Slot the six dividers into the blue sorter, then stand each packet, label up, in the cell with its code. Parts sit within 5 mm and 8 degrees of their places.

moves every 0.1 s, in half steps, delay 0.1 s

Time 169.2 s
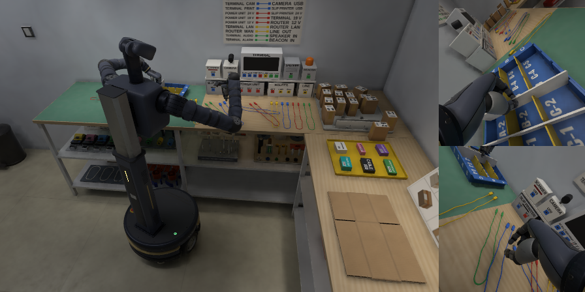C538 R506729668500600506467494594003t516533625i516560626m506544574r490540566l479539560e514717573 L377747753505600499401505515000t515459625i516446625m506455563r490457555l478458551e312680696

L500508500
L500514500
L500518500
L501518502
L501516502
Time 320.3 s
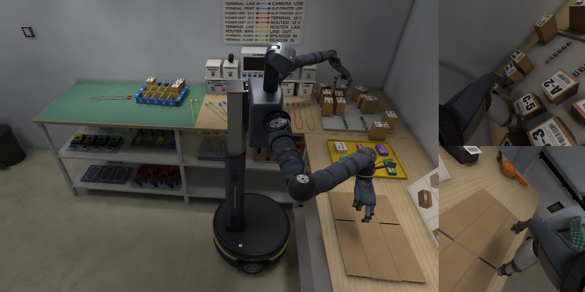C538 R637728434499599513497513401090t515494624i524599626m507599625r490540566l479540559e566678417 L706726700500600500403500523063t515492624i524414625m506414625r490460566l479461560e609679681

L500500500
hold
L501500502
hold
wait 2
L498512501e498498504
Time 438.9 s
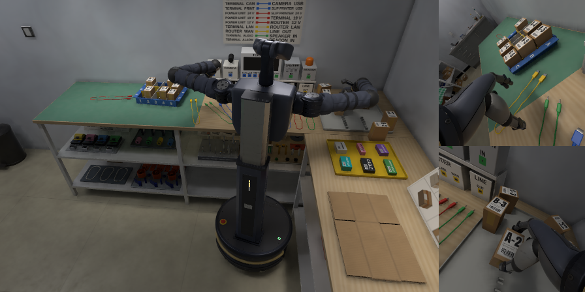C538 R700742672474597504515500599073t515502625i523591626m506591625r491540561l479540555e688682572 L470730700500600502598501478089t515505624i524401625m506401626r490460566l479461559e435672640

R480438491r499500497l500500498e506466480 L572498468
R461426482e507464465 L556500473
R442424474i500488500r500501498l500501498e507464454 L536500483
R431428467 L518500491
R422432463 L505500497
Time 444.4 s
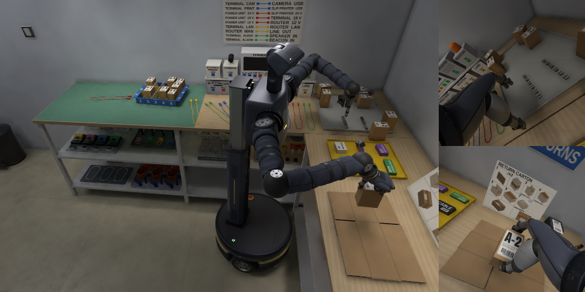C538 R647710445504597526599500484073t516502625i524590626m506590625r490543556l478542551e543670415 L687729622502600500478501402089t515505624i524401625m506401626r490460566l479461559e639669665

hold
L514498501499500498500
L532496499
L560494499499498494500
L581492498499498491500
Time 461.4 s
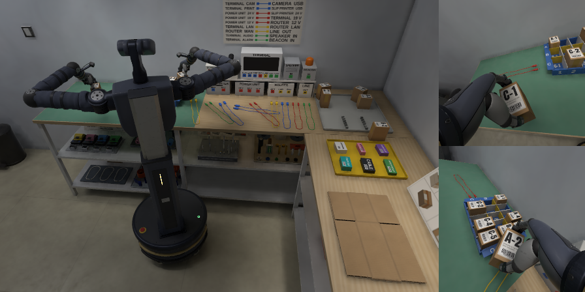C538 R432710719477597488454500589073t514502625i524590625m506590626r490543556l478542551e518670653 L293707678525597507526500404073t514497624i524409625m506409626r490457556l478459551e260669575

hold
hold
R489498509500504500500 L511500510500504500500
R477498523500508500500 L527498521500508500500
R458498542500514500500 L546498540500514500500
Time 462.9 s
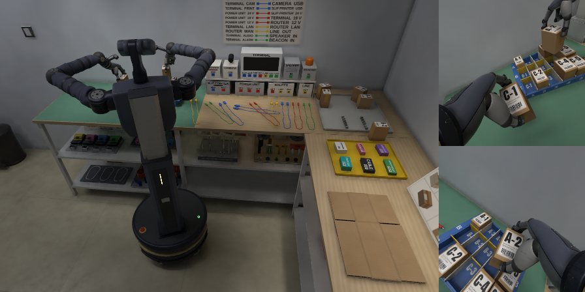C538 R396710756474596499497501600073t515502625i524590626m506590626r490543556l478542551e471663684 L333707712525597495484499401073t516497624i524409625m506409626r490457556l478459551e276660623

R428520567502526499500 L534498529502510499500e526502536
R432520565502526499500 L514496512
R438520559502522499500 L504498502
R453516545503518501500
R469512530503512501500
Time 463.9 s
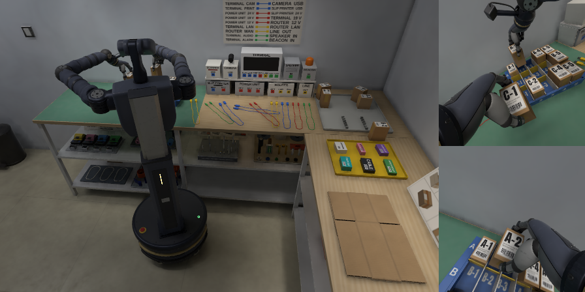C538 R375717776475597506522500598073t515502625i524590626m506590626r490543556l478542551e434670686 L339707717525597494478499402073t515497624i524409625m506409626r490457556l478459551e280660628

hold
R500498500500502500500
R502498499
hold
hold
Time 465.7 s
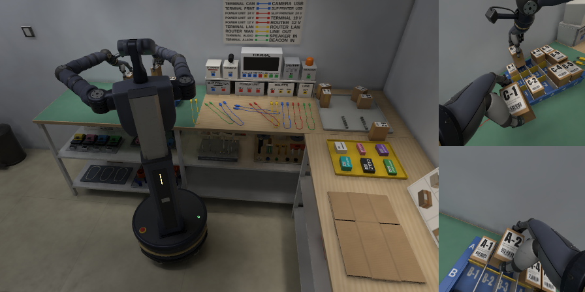C538 R375720776474596507522499598073t516502625i523590626m506590626r490543556l478542551e434673686 L339706717525597494477499403073t515497624i524409625m506409626r490457556l478459551e280660628

R500542500
R501534497
R501526497
R501518497
R500516496
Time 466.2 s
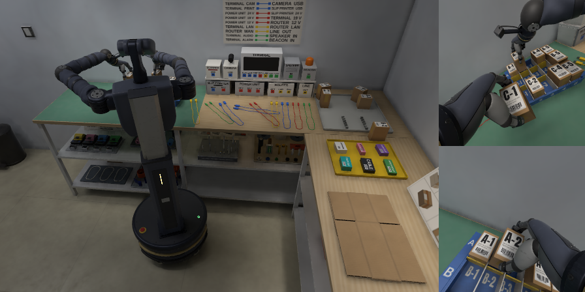C538 R375730776475597507522499598073t516502625i523590626m506590626r490543556l478542551e434677686 L339706717525597494477499403073t515497624i524409625m506409626r490457556l478459551e280660628

R500514496
R501514497
R502510499
R500506500
R500502500t500523499
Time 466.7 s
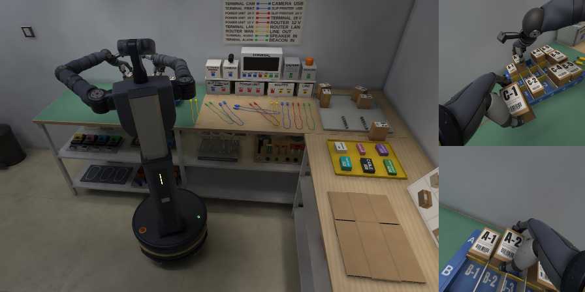C538 R375734775475597507522499598073t516502625i523590626m506590626r490543556l478542551e434679686 L339707717525597494477499403073t515497624i524409625m506409626r490457556l478459551e280660628

hold
hold
Lt502475499
hold
R500504500
R500512500
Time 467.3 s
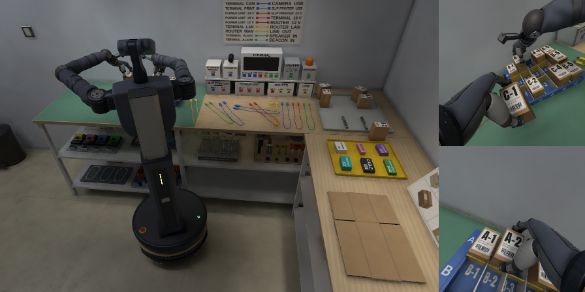C538 R375734775475597507522499598073t515502625i523590626m506590626r490543556l478542551e434679686 L339706717525597494477499403073t515497624i524409625m506409626r490457556l478459551e280660628

R500526500
R500534500
R502534499
R500526500
R499518498
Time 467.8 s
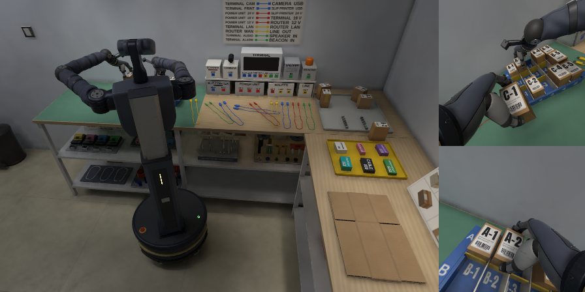C538 R375741776475597507522499598073t515502625i523590626m506590626r490543556l478542551e432684685 L339707717525597494477499403073t515497624i524409625m506409626r490457556l478459551e280660628

R499510498
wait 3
Rt500512500i500494500m500494499
Rt500501500i500499500m500499500
Rt500499500i500502500m500502500
Rt500498500i500503500m500503500
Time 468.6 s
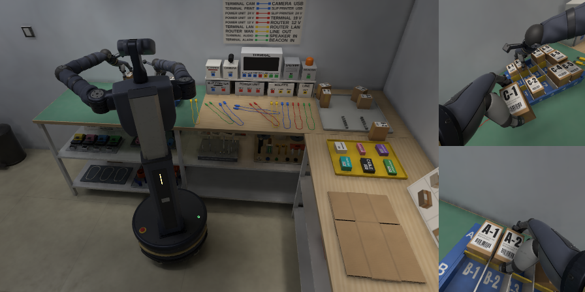C538 R375743775475597507522499598076t515500624i524591626m506591626r490543556l478542551e432685685 L339706717525597494477499403073t515497624i524409625m506409626r490457556l478459551e280660628

Rt500498500i500504500m500504500
hold
Ri500501500m500502500r500500501
Ri500501500m500502500r500499502l500499504
R500496500t500499500i500502500m500502500r500498506l500499503e500492500 L503500505
R500488500r500499504l501498506e501488502 L509502515
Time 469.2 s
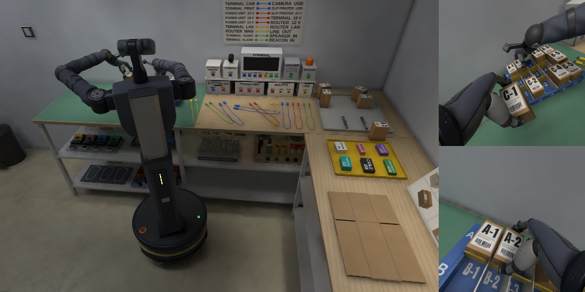C538 R375743775475597507522499598083t515497624i524596626m506596626r490542557l478541553e432684685 L339706717525597494477499403073t515497624i524409625m506409626r490457556l478459551e280661628

R501472497l501499504e509478504 L519506531
R506458494r500498503l500500503 L527510549
R514450484r500498503l500500502 L535512561
R527456467r500499503 L537512564
R541464452r500500502 L532508556
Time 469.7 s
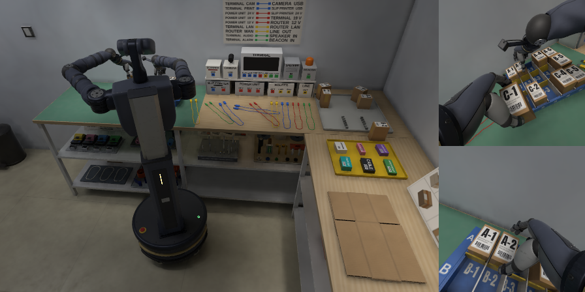C538 R376734773475597507522498598085t515496624i524597626m506597626r490539564l478540559e441676687 L345709729525597493477499403073t515497624i524409625m506409626r490457556l478459551e291663639

R554478434e608456500 L524506539
R559486424r500501501 L512502520
R561490419r500501501 L504500507
R560492421
R560498421e587480477
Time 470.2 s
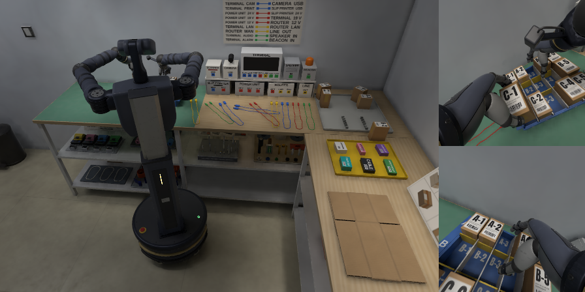C538 R391729755475596508522498598085t515496624i524597626m506597626r490540565l478539559e468668685 L350710736525597493477499403073t515497624i524409625m506409626r490457556l478459551e297665644

R559500424
R557500428
R548500440
R534500456
R519500474
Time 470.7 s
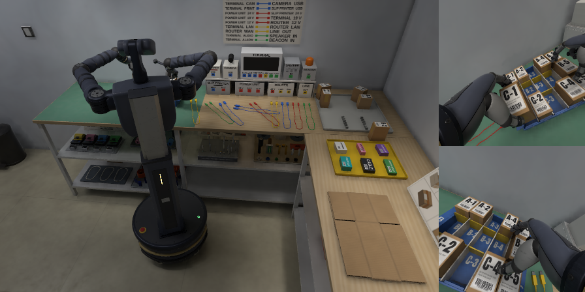C538 R405729737474596508522498598085t515496624i524597626m506597626r490540566l478539559e486666679 L350710736525597494477499403073t515497624i524409625m506409626r490457556l478459551e296665644

R508500490
hold
hold
hold
Rt500505500i500493500m500496500 L500504500501500502500
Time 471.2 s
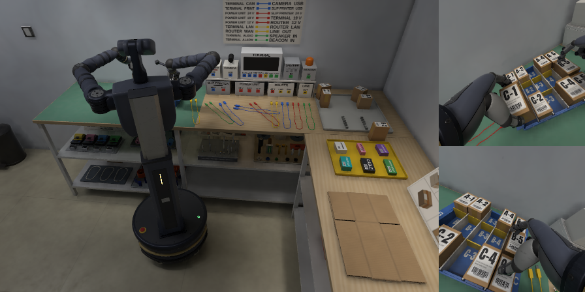C538 R407729735475596507522499598085t515496624i524597626m506597626r490540566l478539559e487666679 L350710736525597494477499403073t515497624i524409625m506409626r490457556l478459551e296665644

Ri500491500 L497512499502500503500
Rt500505500i500497500m500496500 L497528499502500503500
Rt500505500i500497500m500495500 L497542499502500503500e498510501
Rm500495500 L499552498
Rt500501500i500501500m501500500 L500552500
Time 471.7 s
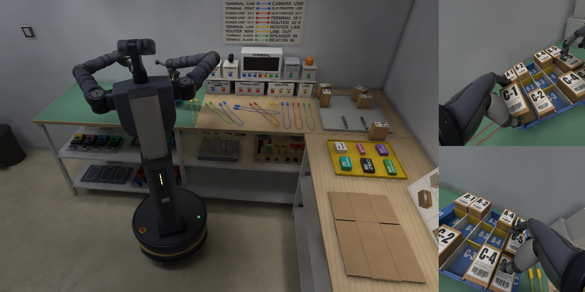C538 R407729735475597507522499598070t515504624i524589626m506590626r490540566l478539559e487666679 L349719736522597495477500403073t515497624i524409625m506409626r490457556l478459551e296667644

Rt500507500i500498500m500497500 L500546500
Rt500501500i500499500m500498500 L501534502
Rt500507500i500498500m500496499 L503524501
Rt500498500m500499500 L504520500
L504516502
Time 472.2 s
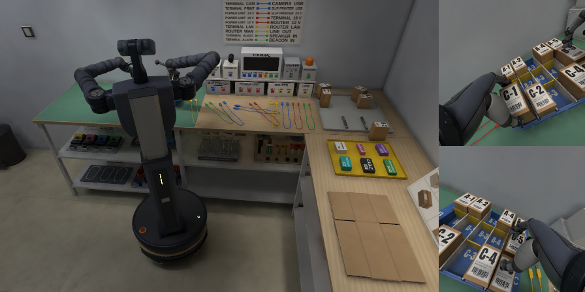C538 R407729735475597507522499598063t515509624i524588626m506587625r490540566l478539559e487666679 L349728737522597495477500403073t515497624i524409625m506409626r490457556l478459551e296672644

Rm500501500 L504514502
L501512502
L500508500
hold
hold
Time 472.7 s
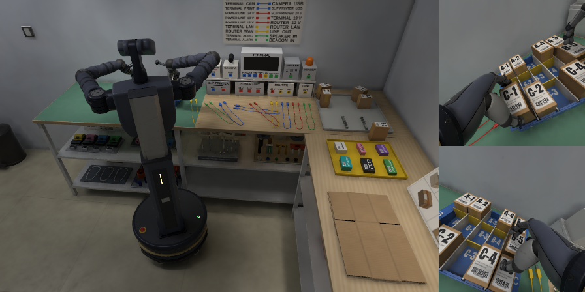C538 R407729735475597507522499598066t515506624i524588626m506588625r490540566l478539559e487666679 L350731737522597495477500403073t515497624i524409625m506409626r490457556l478459551e297674645

L499506498
L499514498
L499526498e501508502
L499534498e504510502
L499534498
L499528498
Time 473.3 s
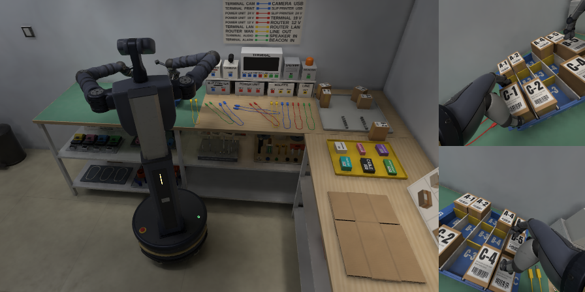C538 R407729735475597507522499598066t515506624i524588626m506588625r490540566l478539559e487666679 L350737737522597495477500403073t515497624i524409625m506409626r490457556l478459551e297677645

L500516500
L500510500
hold
hold
Lt501481500i499510501m500508499
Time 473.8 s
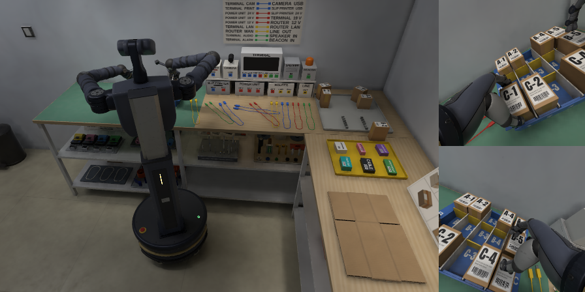C538 R407729735475597507522499598066t515506624i524588626m506588625r490540566l478539559e487666679 L349740737522597495477500403075t515498624i524408625m506408626r490457556l478459551e297678645

Lt500494500i500503500m500503500
Lt500501500i500499500m500499500
Lt500502500i500498500m500498500
Lt500503500i500497500m500497500
Lt500503500i500496500m500496500
Lt500503500i500496500m500496500r500502503l500500503
Lr500503504l500501503
R501500497 Lr500502506l501502506
R507500489 L502492499l500501503
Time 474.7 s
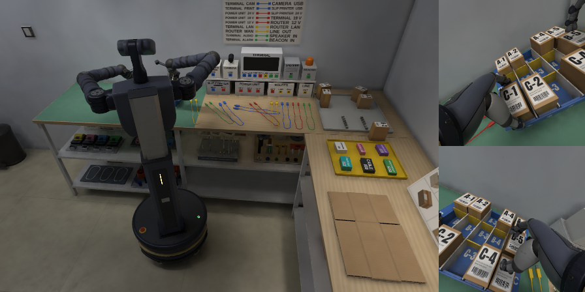C538 R407729735475597507522499598066t515506624i524588626m506588625r490540566l478539559e487666679 L349740737522597495477500403086t515504624i524402625m506403626r490460559l478459553e297678645

R515500479 L501482497
R527498467e529492482 L497462495r500500502l500500502
R535498458 L493450488r500500502
R530498461 L484452470r500500502
R522500470 L473464448r500500502l501500502
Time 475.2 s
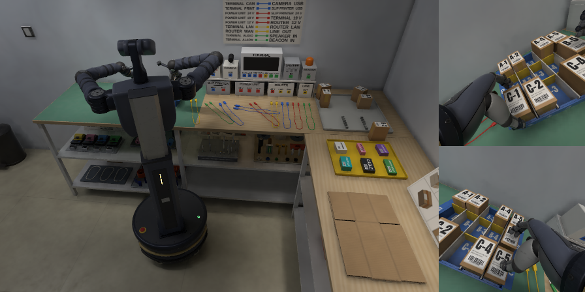C538 R413729728475596507522498598066t515506624i524588626m506588625r490540566l478539559e495665674 L349732735522597495477500403086t515504624i524402625m506403626r490460564l478460558e293673643

R510500485 L462480434e441472449
L459494429e443474445
L466500441e456484454
L479500459e471494468
L491498482e485498483
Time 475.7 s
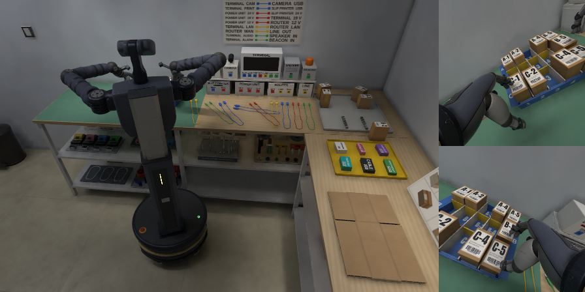C538 R414729725475597507522498598066t515506624i524588626m506588625r490540566l478539559e497666673 L340729719522597496478501403086t515504624i524402625m506403626r490460566l479460559e281668630

L499500494e495504496
hold
hold
B500500501
B500500505
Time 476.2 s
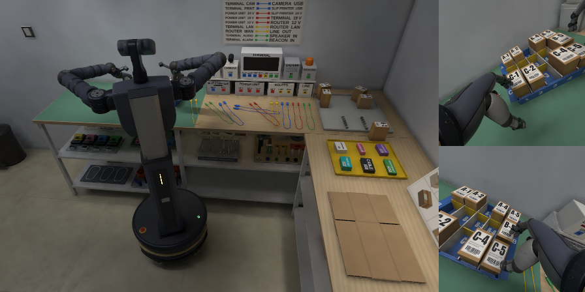C538 R415729725475597507522499598066t515506624i524588626m506588625r490540566l478539559e497665673 L339729717522597495477500403086t515504624i524402625m506403626r490460566l479460559e280668629

B500500512
B500500521
R497500499 L497500499 B500500530
L495500499 B500500539
R497500499 B500500546
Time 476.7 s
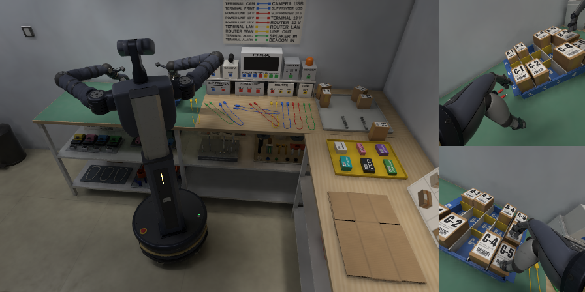C538 R404729726474596505515499599066t515506624i524588626m506588625r490540566l478539559e488665681 L329729713522597497484500401086t515504624i524402625m506403626r490460566l479460559e276668619

R497500499 B500500553
B500500560
L499500498 B500500566
R499498498 L499500498500498500500 B500500571
B500500575
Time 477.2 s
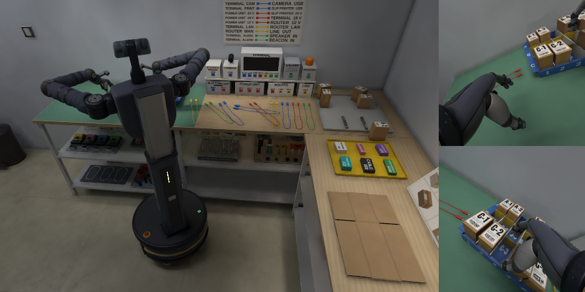C538 R371729723474596500493499600066t515506624i524588626m506588625r490540566l478539559e461665698 L301729694523597502506500400086t515504624i524402625m506403626r490460566l479460559e268668589

R499498498 B500500579
B500500582
L499500498 B500500584
R499500498 B500500584
B500500584
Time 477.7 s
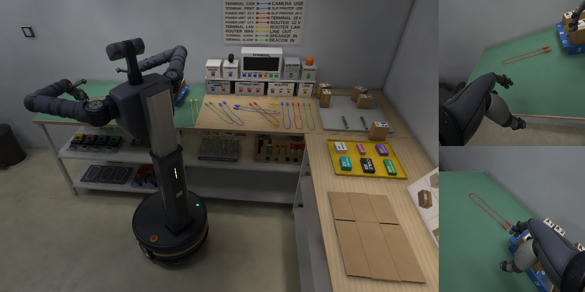C538 R328729707475597492464499593066t515506624i524588626m506588625r490540566l478539559e421665710 L270729659521597508536500407086t515504624i524402625m506403626r490460566l479460559e270668549

L502498499 B500500583
B500500582
B500500579
B500500575
B500500570
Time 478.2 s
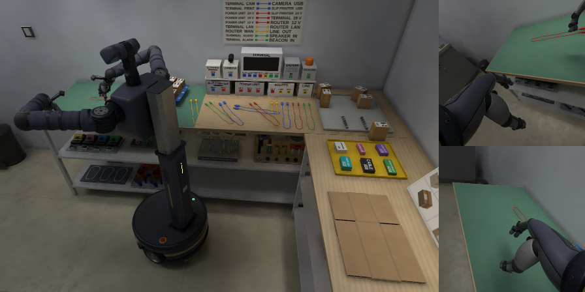C538 R292729679479597485438499579066t515506624i524588626m506588625r490540566l478539559e380665710 L250729616518597514562500421086t515504624i524402625m506403626r490460566l479460559e283668511

B500500564
B500500558
R502500503 L501500502 B500500551
B500500544
L502500503 B500500536
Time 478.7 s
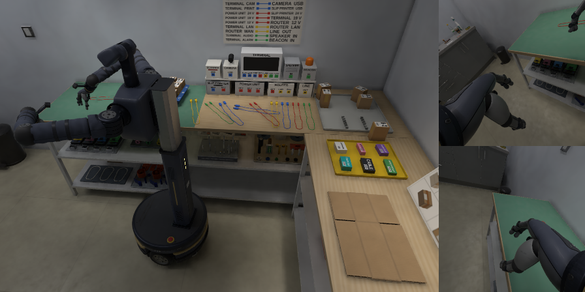C538 R272729653482597481423499563066t515506624i524588626m506588625r490540566l478539559e353665703 L245729582514597518577500437086t515504624i524402625m506403626r490460566l479460559e298668488

B500500527
B500500519
R502498503 L499498503 B500500510
L499498503500502500500 B498500503
B493500499
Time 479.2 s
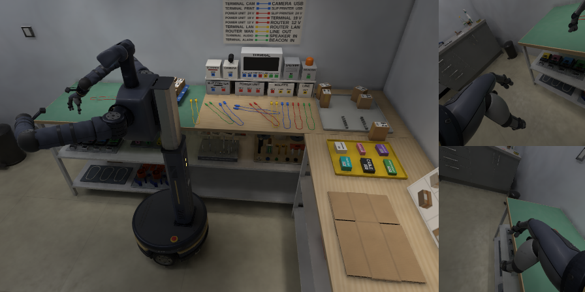C538 R266729643484597480418498557066t515506624i524588626m506588625r490540566l478539559e346665700 L245729570513597519582500443086t515504624i524402625m506403626r490460566l479460559e304668482

R503500501 L503500501 B486500499
B478500500
B471500500
B464500500
B457500501
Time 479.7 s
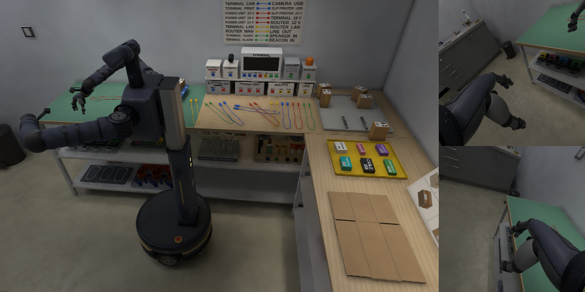C538 R277729642484597479418499557066t515506624i524588626m506588625r490540566l478539559e358665698 L255729569513597519582500442086t515504624i524402625m506403626r490460566l479460559e316668481

B450500501
B445500501
B440500501
B436500501
B433500501
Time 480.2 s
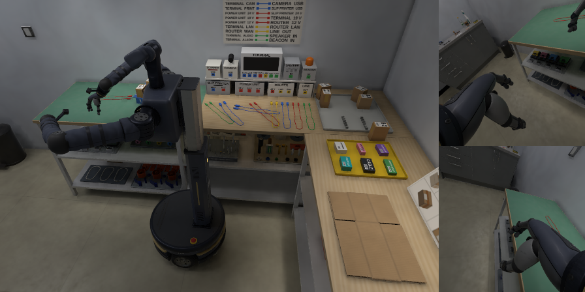C538 R305729638484597479418499557066t515506624i524588626m506588625r490540566l478539559e388665694 L283729565513597519582500442086t515504624i524402625m506403626r490460566l479460559e346668477

B430500501
B428500501
B427500500
B426500501
B427500501
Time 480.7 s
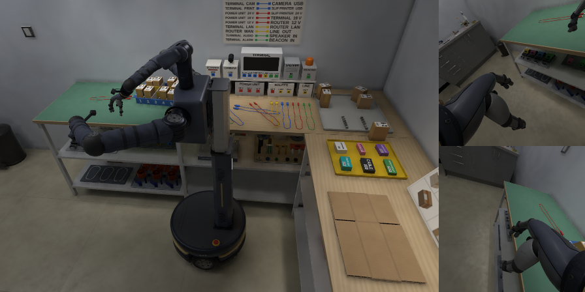C538 R342729633484597479418498557066t515506624i524588626m506588625r490540566l478539559e425665690 L321729560513597519582500443086t515504624i524402625m506403626r490460566l479460559e384668472

B428500501
B430500501
B433500501
B437500501
B442500500
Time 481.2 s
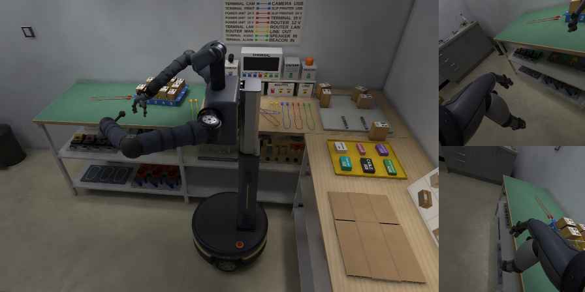C538 R379729628484596479417498556066t515506624i524588626m506588625r490540566l478539559e461665685 L358728555513597519582500443086t515504624i524402625m506403626r490460566l479460559e421668467

B447500500
B452500500
B458500501
B465500501
B473500501
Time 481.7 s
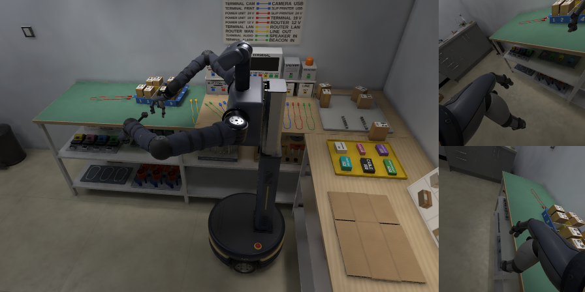C538 R405729625484596479417498556066t515506624i524588626m506588625r490540566l478539559e485665682 L384728552513597519582500443086t515504624i524402625m506403626r490460566l479460559e445668464

B480500500
B487500500
hold
B499500495
B501500487
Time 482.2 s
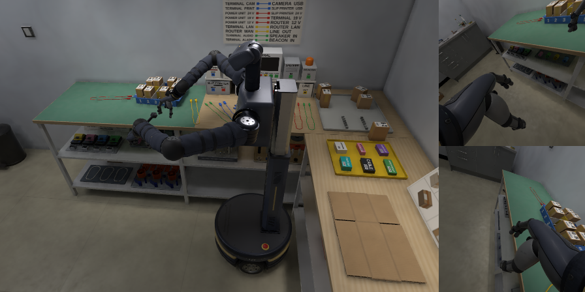C538 R412729624484596479417498556066t515506624i524588626m506588625r490540566l478539559e491665682 L392728551513597519582500443086t515504624i524402625m506403626r490460566l479460559e451668464

B501500477
R502500503 L500498504 B500500469
B500500460
B500500453
R501500502 L501500502 B500500445
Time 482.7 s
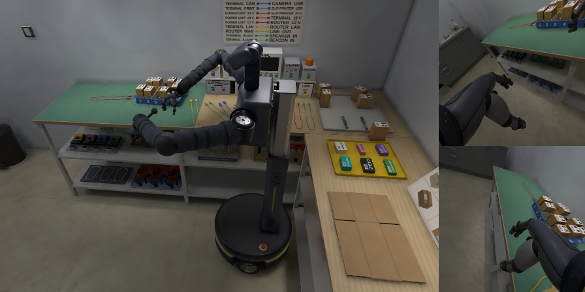C538 R420729638482597481424498565066t515506624i524588626m506588625r490540566l478539559e507665688 L392728568515597517576500435086t515504624i524402625m506403626r490460566l479460559e440668477

B500500439
B500500433
B500500428
R503498501 L501500502 B500500423
B500500420
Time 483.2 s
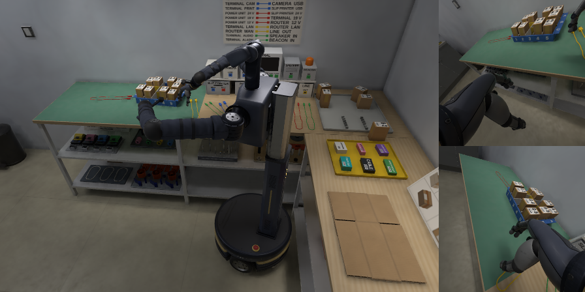C538 R444729667478597486442499581066t515506624i524588626m506588625r490540566l478539559e542665694 L399729606518597513558500418086t515504624i524402625m506403626r490460566l479460559e424668506

B500500418
B500500416
B500500416
L502498499 B500500416
B500500418
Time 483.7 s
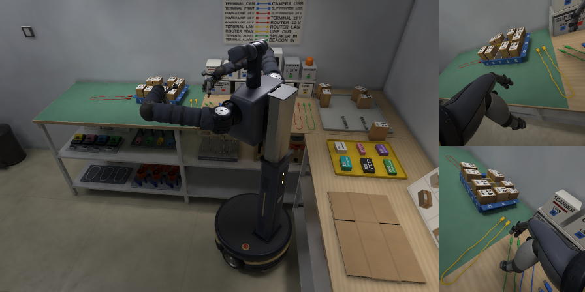C538 R482729693475596493469499595066t515506624i524588626m506588625r490540566l478539559e584665689 L421729648522597507530500405086t515504624i524402625m506403626r490460566l479460559e415669546

B500500421
B500500425
B500500429
L499500498 B500500435
B500500441
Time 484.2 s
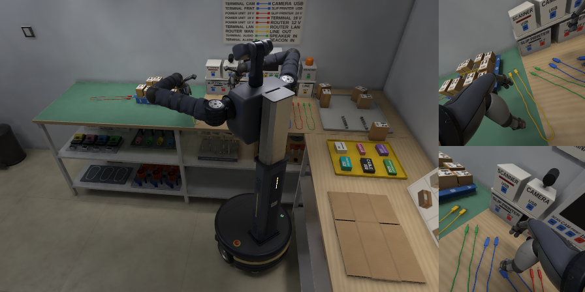C538 R523729706474596500496499600066t515506624i524588626m506588625r490540566l478539559e619665674 L452729680523597501503500400086t515504624i524402625m506403626r490460566l479460559e417668583

B500500448
R497500499 B500500455
L497500499 B500500464
R497500499 L496500498 B500500473
B500500482
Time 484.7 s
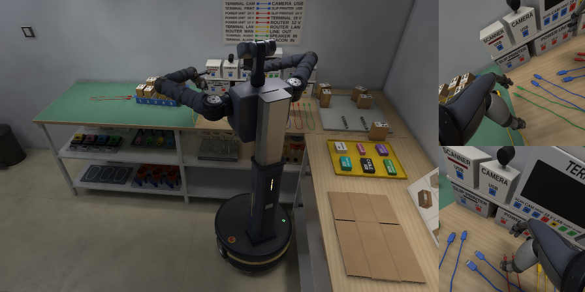C538 R549729708474596505513499599066t515506624i524588626m506588625r490540566l478539559e636666662 L474729694522597497486500401086t515504624i524402625m506403626r490460566l479460559e423669602

B500500490
R497500499 L497500499
R497500499
hold
hold
